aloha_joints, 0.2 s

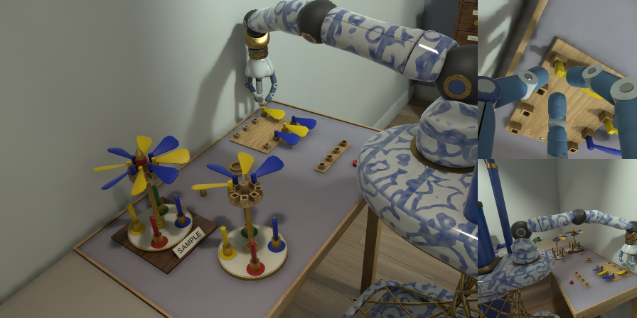R joints -5 78 -39 41 41 70 151, 694 -87 69, -1 0 -100, -99 -13 1, 20, tips 0 -18 147, 15 9 147, -15 9 147. Torso joints 561. Base. Camera -209 798 761, 62 -52 -59, -69 -71 -10
[-0.084, 1.356, -0.683, 0.724, 0.716, 1.230, 2.634, 0.14, 0.000, -0.018, 0.147, 0.015, 0.009, 0.147, -0.015, 0.009, 0.147, 0.561, 0.000, 0.000, 0.000]

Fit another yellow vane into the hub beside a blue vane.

[-0.076, 1.391, -0.675, 0.696, 0.719, 1.216, 2.642, 0.14, 0.000, -0.018, 0.147, 0.014, 0.009, 0.146, -0.016, 0.009, 0.146, 0.561, 0.000, 0.000, 0.000]
